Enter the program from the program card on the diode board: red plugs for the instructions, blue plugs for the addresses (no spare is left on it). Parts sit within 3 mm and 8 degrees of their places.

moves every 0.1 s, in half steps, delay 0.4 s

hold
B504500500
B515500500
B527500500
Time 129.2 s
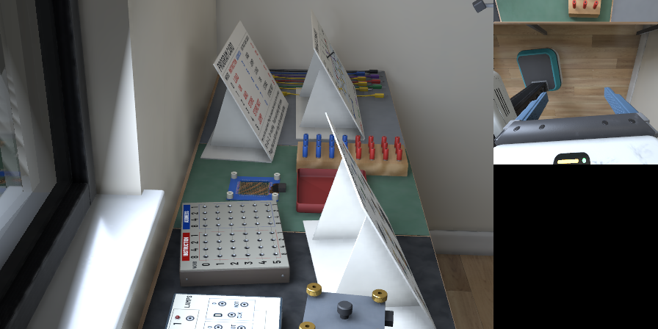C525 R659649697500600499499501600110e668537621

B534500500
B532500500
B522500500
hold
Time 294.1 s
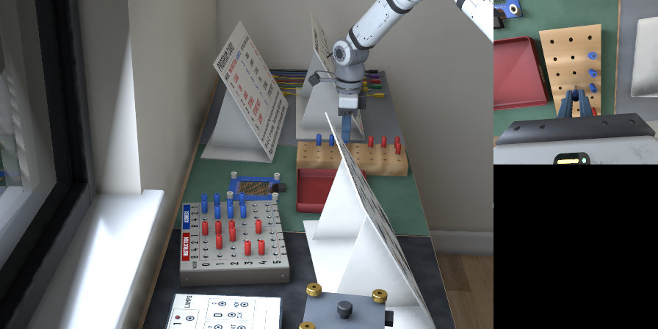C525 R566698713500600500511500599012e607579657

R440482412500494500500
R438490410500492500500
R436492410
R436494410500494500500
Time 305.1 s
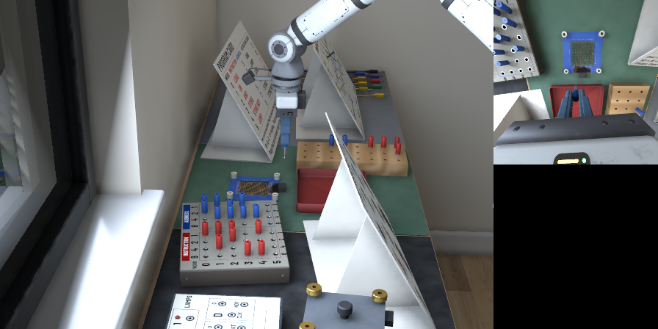C525 R524684669500600500501500600012e590571631

R459508405
R467512420
R478516445
R488518466
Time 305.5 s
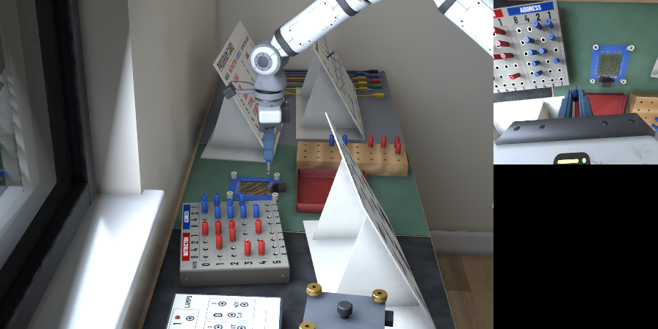C525 R514684647500600500497500600012e584571620

R496514485
hold
hold
hold
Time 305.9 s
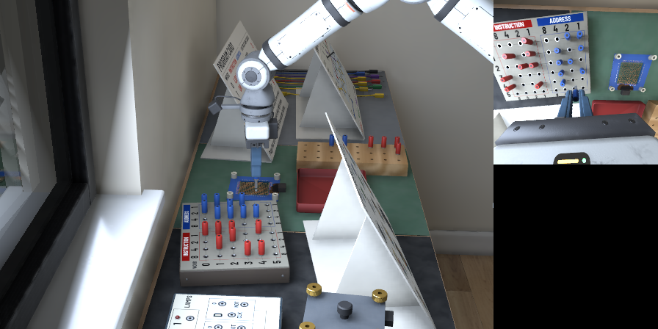C525 R507687632500600500496500600012e579573611

hold
R502524500
R502548500
R500554500
R500542500
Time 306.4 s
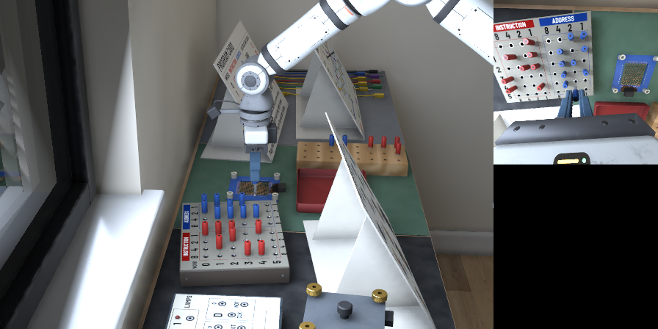C525 R507688632500600500496500600012e579573611

R500538500
R500542500
R500538502
R500530500
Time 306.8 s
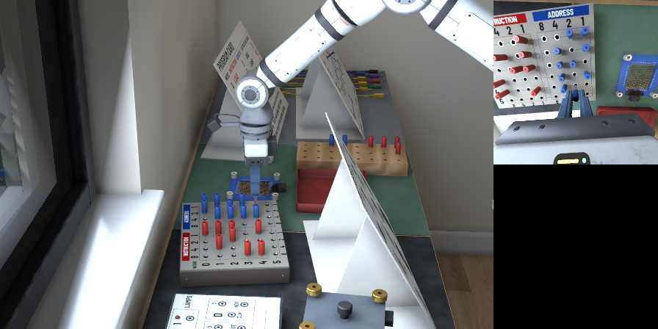C525 R507696632500600500496500600012e576577612

R500516500
R500506500
hold
hold
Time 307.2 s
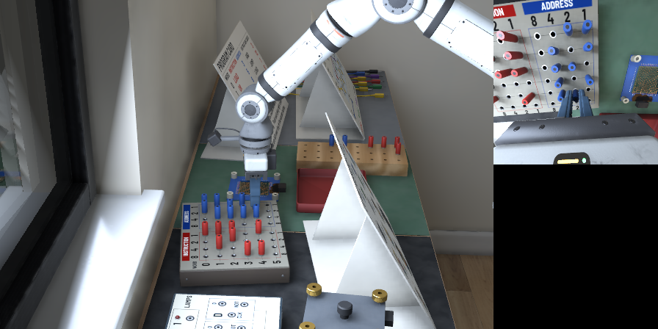C525 R507704632500600500496501600012e574582613

R500500500
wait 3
R500500500500500500510
R500500500500500500506
hold
hold
R500494500
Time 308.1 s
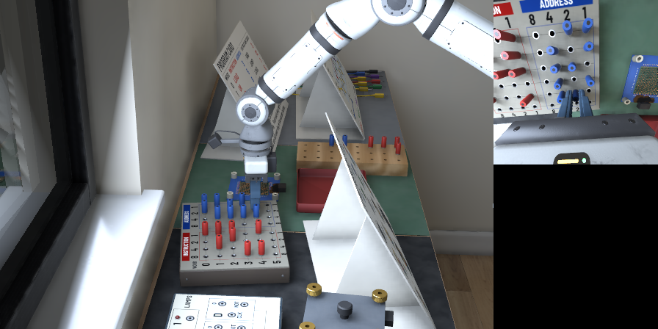C525 R507705632500600500496500600012e573583613

R500478500
R502464500
R502456500
R503456510500498500500
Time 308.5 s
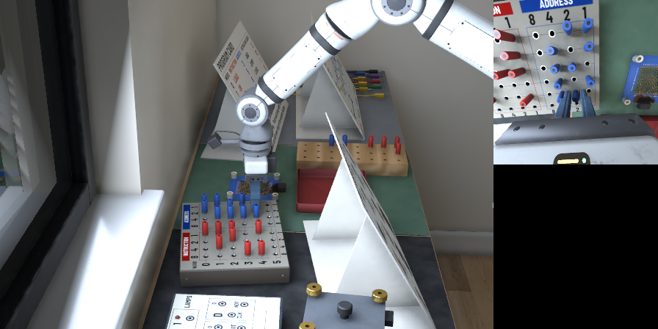C525 R507705632500600500496500600018e573583613

R502460534500494500500
R511468564500492500500
R526482586500494500500
R541492595
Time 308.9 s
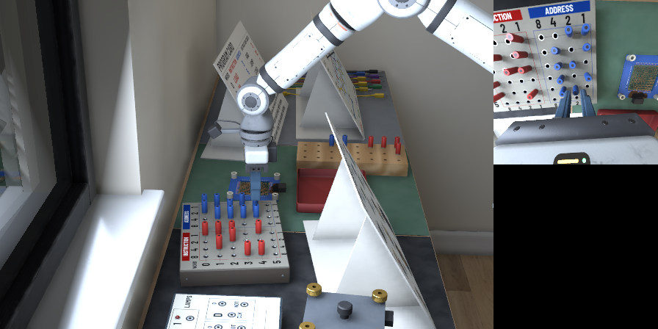C525 R507698632500600500496500600018e575579612

R551498597
R555500597502504500500
R557502595502508500500
R558502593500508500500
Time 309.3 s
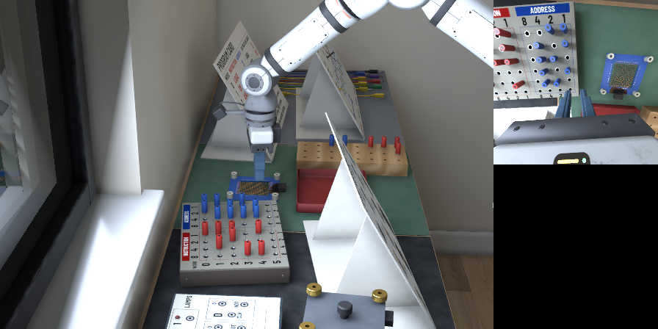C525 R512693648500600499492501600018e580576620

R560502594500508500500
R560502594500506498500
R558502593502506498500
R558502593502508500500
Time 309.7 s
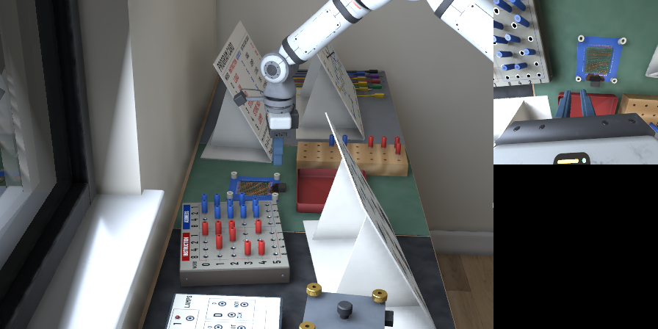C525 R523693667500600500496500600018e586575630

R558502593500508500500
R558500593500508500500
R558502593500506500500
R558502591502506500500
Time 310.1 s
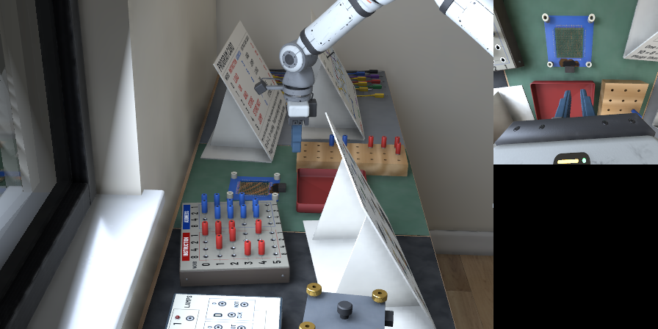C525 R534693683500600500500500600018e590575638

R560504592502508500500
R556508589500508500500
R549516578500506500500
R537520563500504498500
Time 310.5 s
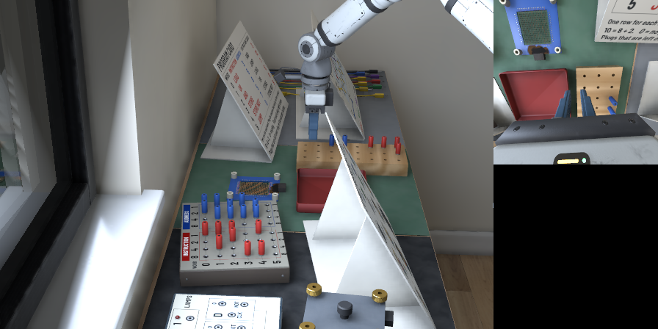C525 R547694705500600500505500600018e599579650

R524522539502504498500
R514518522
R505512507
hold
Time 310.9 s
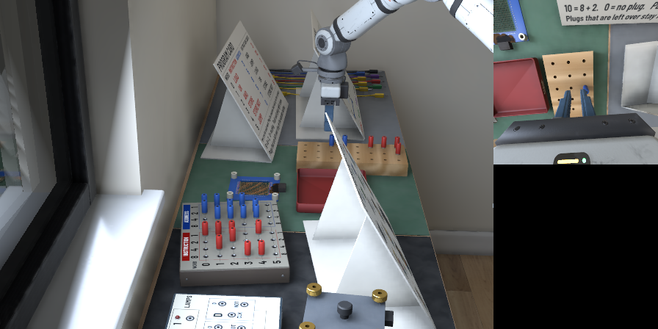C525 R557696719500600499510501600018e603583658

hold
R500498500
hold
hold
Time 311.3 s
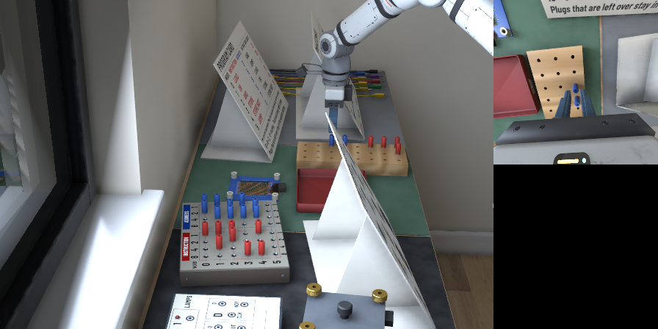C525 R559699723500600500511500599018e604587661

hold
R500498500
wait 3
R500510500
R500520502
R500530502
R500532500
R500526500
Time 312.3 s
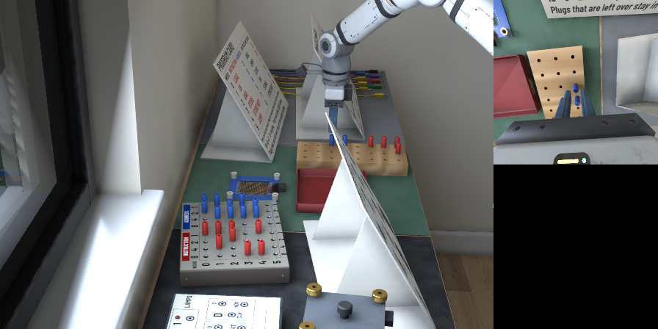C525 R559699723500600500511500599018e604587661

R500518500
R500510500
hold
hold
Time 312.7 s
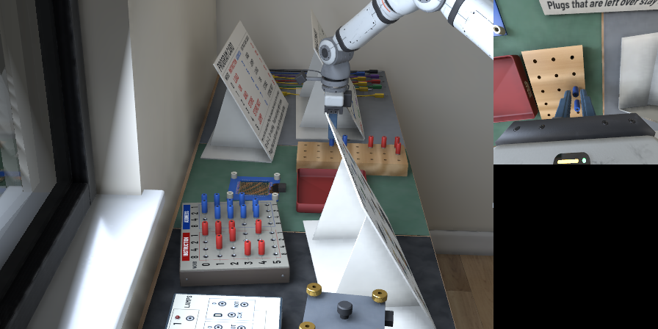C525 R559705723500600500511500599018e603591662

hold
R500500500500500500482
hold
hold
hold
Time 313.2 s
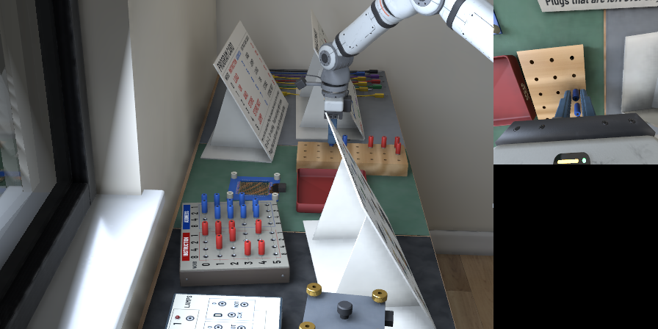C525 R559707723500600500511500599018e603592663

hold
hold
R500486500
R500464500
R500438500
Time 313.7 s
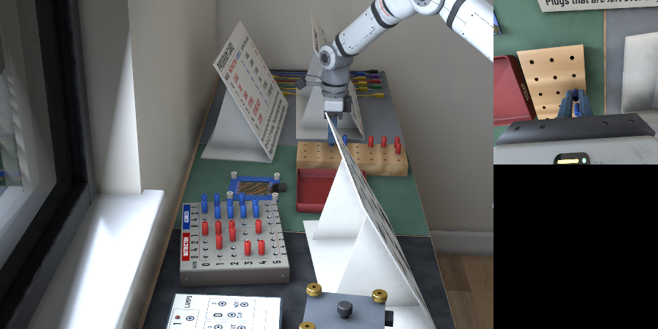C525 R559707723500600500511500599012e603592663

R500418498
R492416485
R477426459498498500500
R460450433498496500500
R447470415500494500500
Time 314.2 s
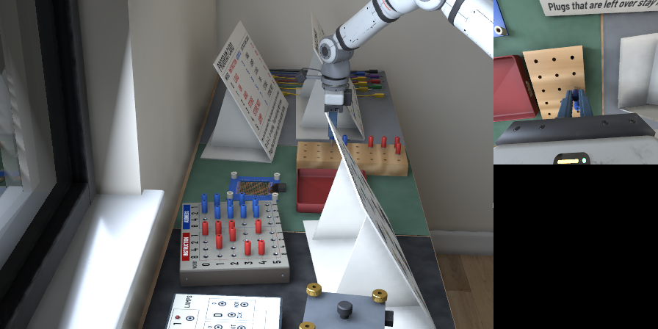C525 R559700723500600500511500599012e604588661

R443488405500494500500
R441494402
R441498402498496500500
R441498404500494500500
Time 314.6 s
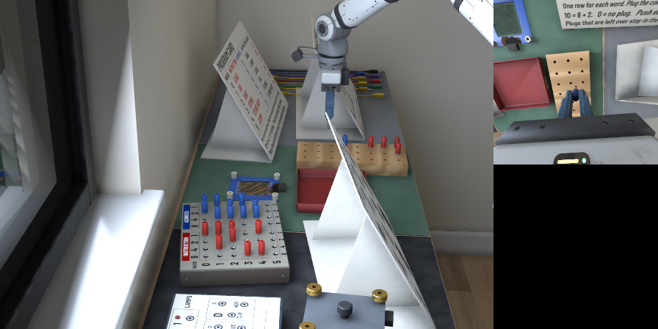C525 R553685714500600500509500600012e603576652

R441500402500494500500
R441500402500496502500
R441500402498496502500
R441498404498494500500
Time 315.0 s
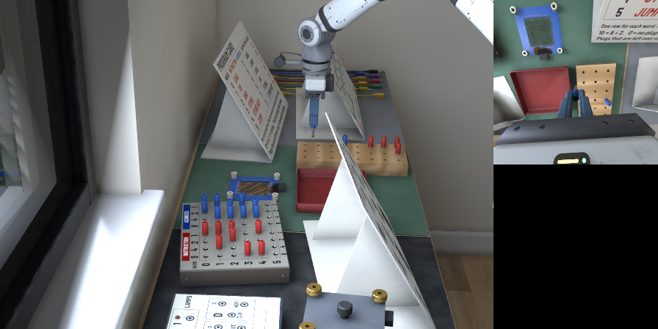C525 R541684695501600500506500600012e597572641

R443500403498494500500
R443500403500496500500
R443500403500496500500
R441500402500494500500
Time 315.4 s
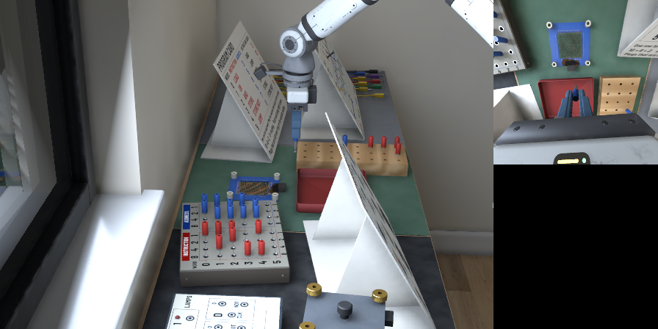C525 R529684675500600500502500600012e591570631

R444504409
R451508420498496502500
R463512439
R476518461
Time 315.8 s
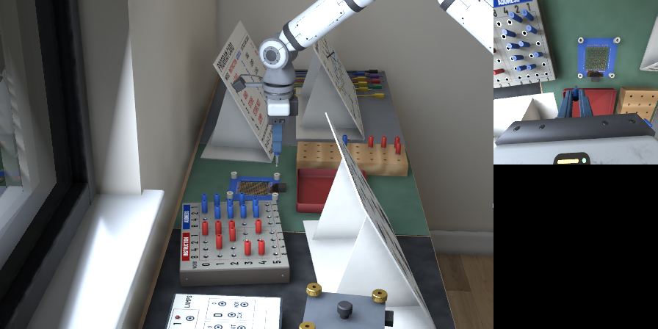C525 R517684655501600500499500600012e584571621

R488514480500498500500
R497508492
hold
hold
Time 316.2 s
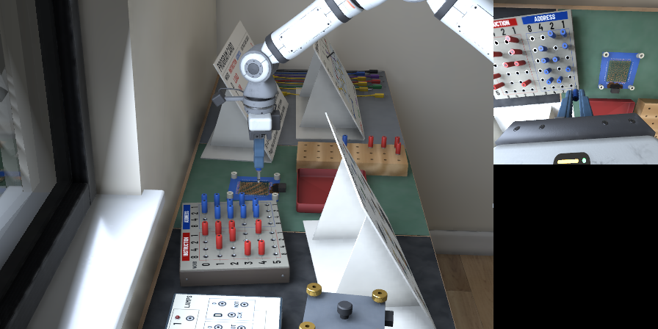C525 R508685641500600500496500600012e580573616

hold
R500524500
R500548500
R500554500
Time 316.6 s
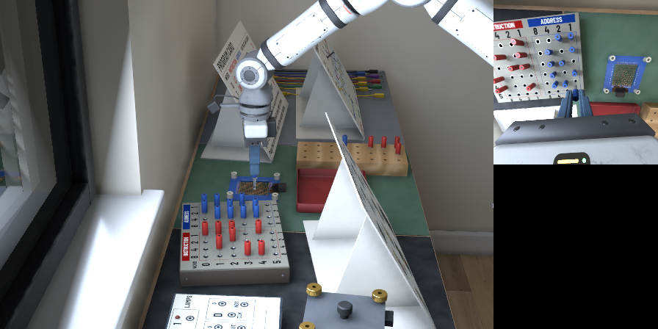C525 R507687639500600500496500600012e579575615

R500542500
R502538500
R500542500
R500538502
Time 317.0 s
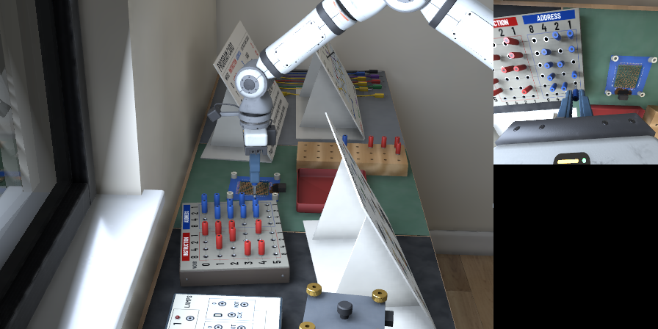C525 R507695639501600500496500600012e576579615

R500528500
R500516500
hold
hold
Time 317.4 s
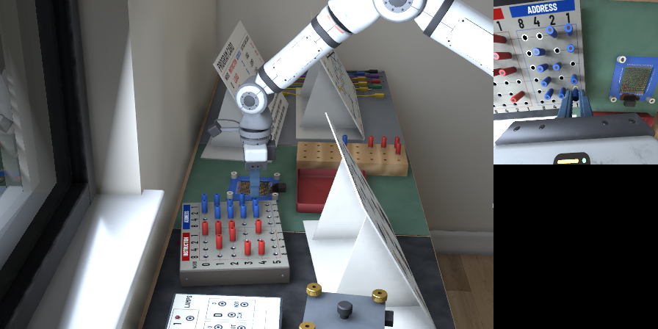C525 R507702639501600500496500600012e574582616

R500500500
hold
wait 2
R500500500500500500510
R500500500500500500506
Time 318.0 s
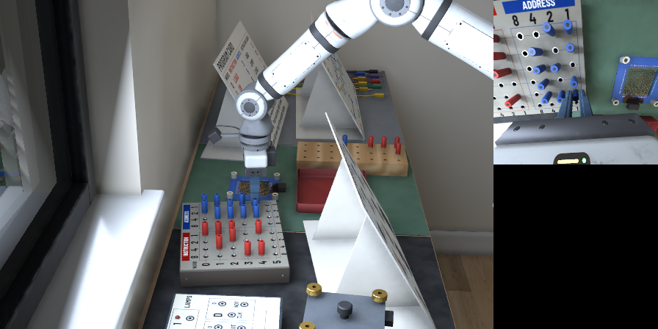C525 R507705639500600500496500600012e573584616

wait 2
R500492500
R500478500
R500464500
R500456500
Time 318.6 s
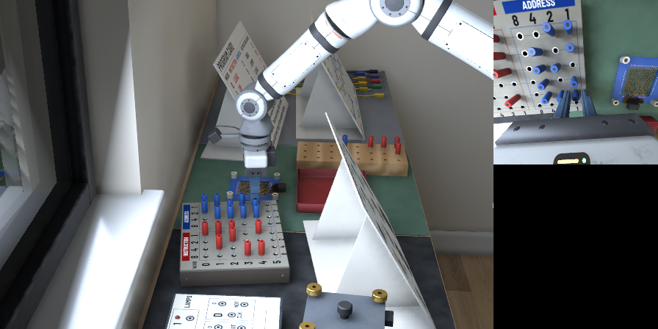C525 R507705639500600500496500600021e573584616

R509458511500498500500
R524462535500490500500
R546472558500486500500
R568482570
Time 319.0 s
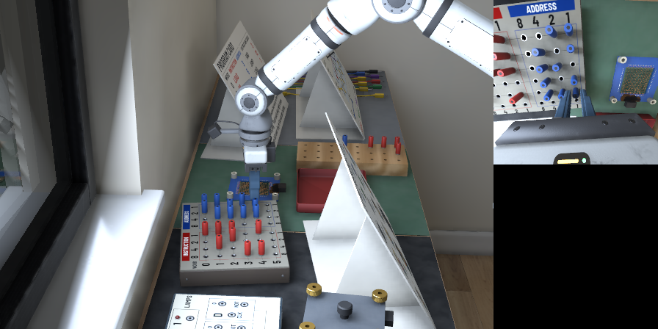C525 R507701639500600500496500600018e575582616

R586494574
R596498576500504500500
R598500576500508500500
R598502572500508498500
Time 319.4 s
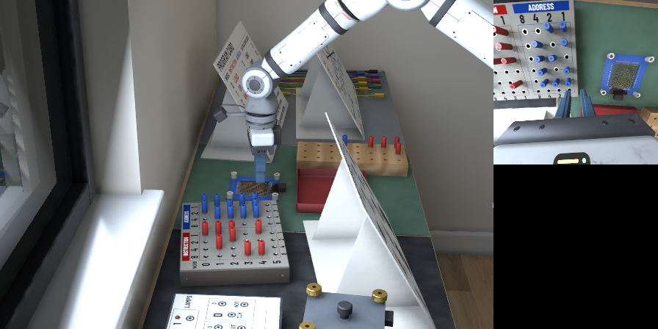C525 R511693645500600500490500600018e579576619

R598502572500508498500
R598502572502508500500
R598502572502508500500
R599502570500508498500
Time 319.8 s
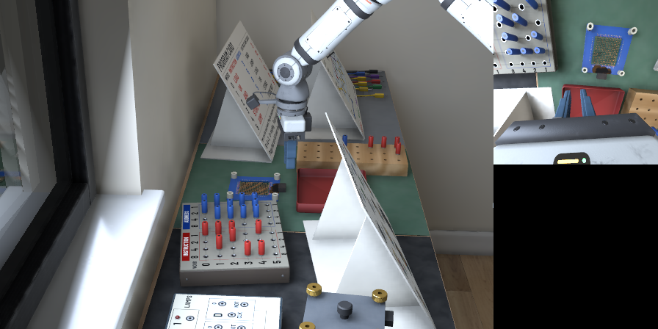C525 R532693662500600499492501600018e591568629

R599502570500508498500
R599502570500508500500
R599500570500508500500
R598500572502508498500
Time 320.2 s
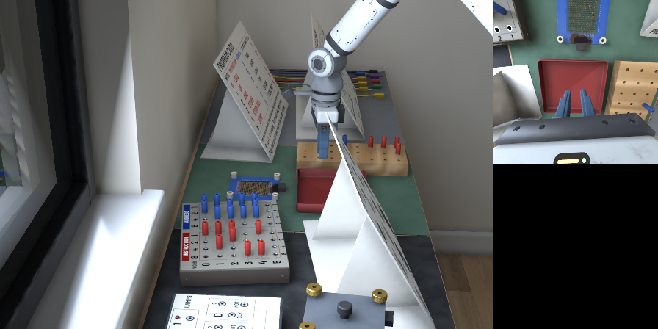C525 R552693676499600500498500600018e601564637

R599502570502508498500
R599504570500508498500
R595506567500508500500
R584514560500506500500
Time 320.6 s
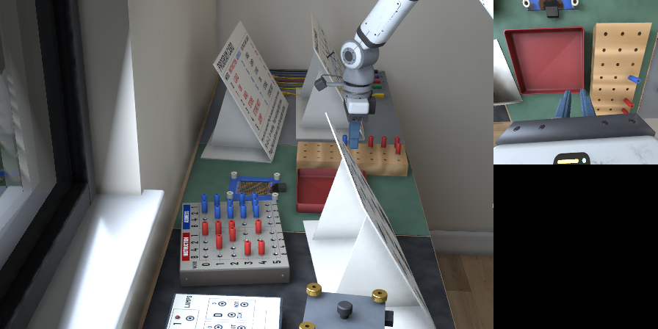C525 R573693690499600499503501600018e612563645

R567518546500504498500
R543522531500504498500
R522520517
R507512507
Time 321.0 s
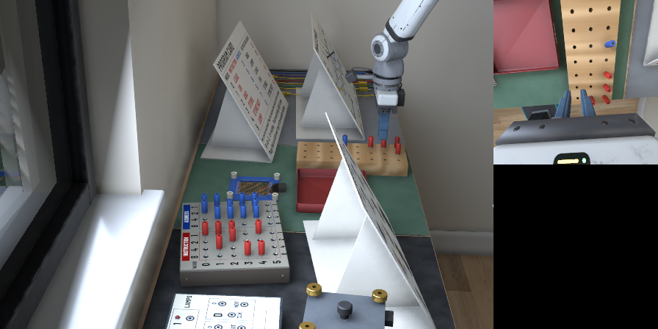C525 R592695704500600500509500600018e622564653

R502504502
hold
hold
hold
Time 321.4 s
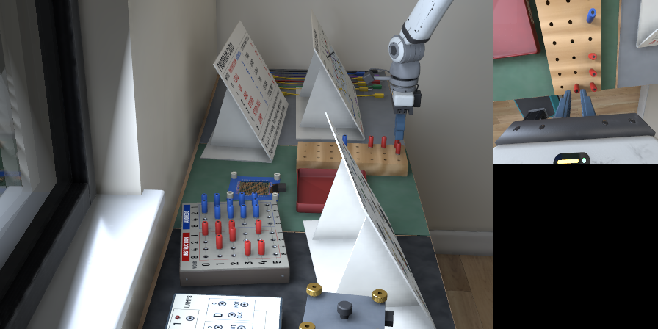C525 R600699709500600499511501599018e625567657

hold
R500500498
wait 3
R498508500
R498518500
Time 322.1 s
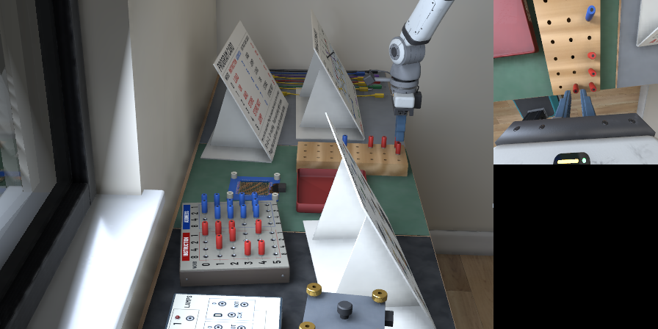C525 R600699709500600500511500599018e625567657

R498528500
R500532502
R500526502
R500520500
R500510498
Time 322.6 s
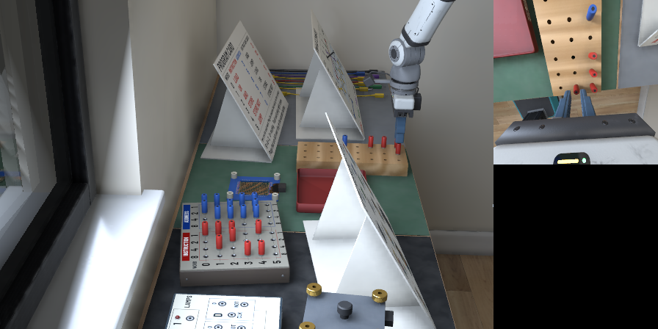C525 R600701709500600500511500599018e624568658

hold
hold
hold
R500500500500500500482
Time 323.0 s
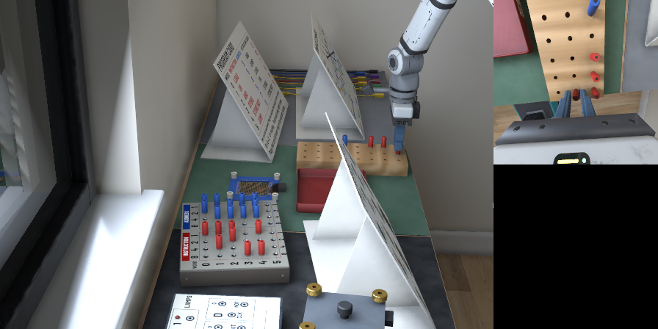C525 R600706709500600500511500599018e623571661

hold
hold
hold
hold
hold
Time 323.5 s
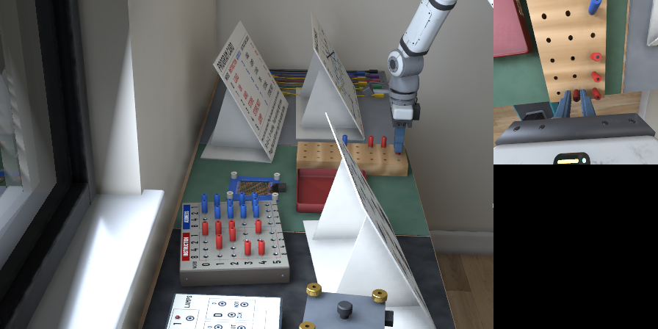C525 R600707709500600500511500599015e623571661

R500486500
R500464500
R500438500
R502418500
R487414488500504500500
